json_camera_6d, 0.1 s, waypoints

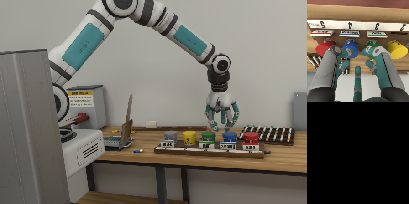R 265 87 1175, 16 89 42, -32 -35 88, 44, tips 0 -30 146, 28 -9 147, 18 24 147, -18 25 146, -29 -9 146. Base. Camera 427, -9 -98 -18
{"arm": {"position": [0.265, 0.087, 1.175], "rotation": [-0.934, 0.275, -0.227, -0.318, -0.352, 0.881], "gripper": 0.044, "thumb": [0.000, -0.030, 0.146], "index": [0.028, -0.009, 0.147], "middle": [0.018, 0.024, 0.147], "ring": [-0.018, 0.025, 0.146], "little": [-0.029, -0.009, 0.146]}, "base": [0.000, 0.000, 0.000]}

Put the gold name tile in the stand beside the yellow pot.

{"arm": {"position": [0.205, 0.077, 1.252], "rotation": [-0.969, 0.040, 0.243, 0.198, -0.460, 0.866], "gripper": 0.044, "thumb": [0.000, -0.030, 0.146], "index": [0.029, -0.009, 0.147], "middle": [0.017, 0.024, 0.146], "ring": [-0.018, 0.025, 0.146], "little": [-0.029, -0.010, 0.146]}, "base": [0.000, 0.000, 0.000]}
